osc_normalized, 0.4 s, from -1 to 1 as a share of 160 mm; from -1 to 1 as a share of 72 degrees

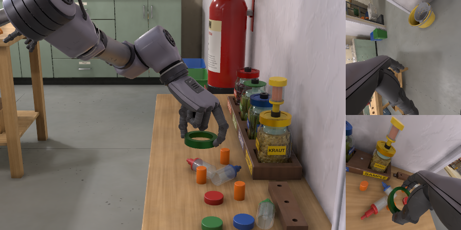R 241 -527 111, -1 0 -100, 33 -94 0, 66, tips 15 6 125, 24 87 126, 5 87 125, -12 41 57, -28 40 51. L 274 436 180, -48 48 -73, -87 -29 39, 96, tips 15 12 123, 26 -105 124, 5 -106 125, -16 -106 122, -40 -102 103. Base. Camera -479 -1228 507, 63 70 -33, 74 -67 0

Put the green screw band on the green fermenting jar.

[0.616, 0.261, 0.210, -0.001, -0.005, 0.348, -0.07, 0.000, 0.000, 0.000, 0.000, 0.000, 0.000, 0.000, 0.000, 0.000, -0.001, 0.013, -0.007, 0.000, 0.000, 0.000, 0.000, 0.000, 0.000, 0.000, 0.000, 0.000, -1.00, 0.000, 0.000, 0.000, 0.000, 0.000, 0.000, 0.000, 0.000, 0.000, 0.000, 0.000, 0.000, 0.000, 0.000, 0.000, 0.000, 0.000, 0.000]
